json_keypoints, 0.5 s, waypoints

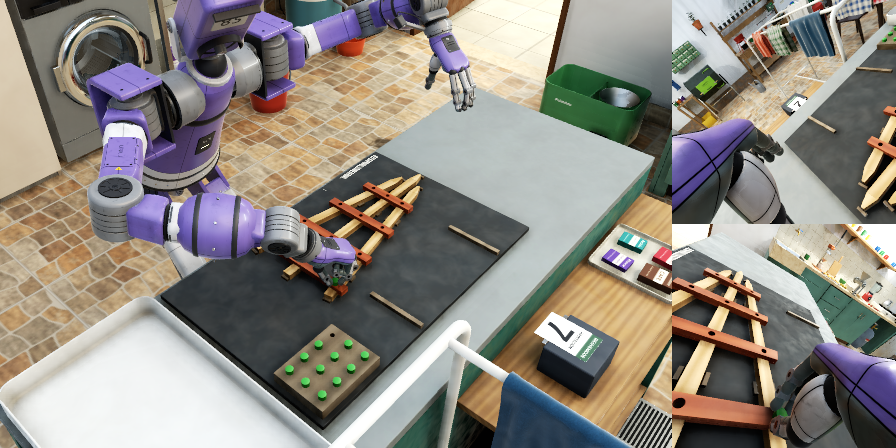R 571 -97 49, 0 6 -100, 37 93 5, 5, tips 15 36 124, 24 55 125, 6 57 125, -10 42 56. L 471 387 229, 0 0 -100, -97 25 0, 96, tips 15 12 123, 21 -106 124, 4 -106 125, -13 -107 122. Base. Camera 1214 -783 1007, -52 55 -65, 73 68 0
{"right": {"points": [570.7, -103.8, 168.5, 565.8, -108.7, 48.0, 575.2, -85.4, 49.3], "thumb": [15.2, 35.5, 123.9], "index": [23.9, 54.5, 125.2], "middle": [5.9, 56.8, 124.8], "ring": [-10.0, 42.2, 55.8]}, "left": {"points": [471.3, 387.5, 349.1, 415.1, 401.8, 229.1, 527.5, 373.1, 229.1], "thumb": [15.1, 12.0, 123.1], "index": [21.1, -105.7, 124.2], "middle": [4.0, -106.2, 125.3], "ring": [-12.5, -106.9, 121.5]}, "base": [0.0, 0.0, 0.000]}

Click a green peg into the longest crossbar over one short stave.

{"right": {"points": [572.2, -103.8, 169.9, 565.3, -110.3, 49.4, 575.9, -83.8, 50.7], "thumb": [15.0, 33.1, 124.1], "index": [23.8, 56.4, 125.3], "middle": [6.0, 59.0, 124.9], "ring": [-10.0, 42.3, 55.8]}, "left": {"points": [471.8, 387.2, 349.3, 415.5, 401.5, 229.3, 527.9, 372.8, 229.2]}, "base": [-0.1, 0.0, 0.000]}
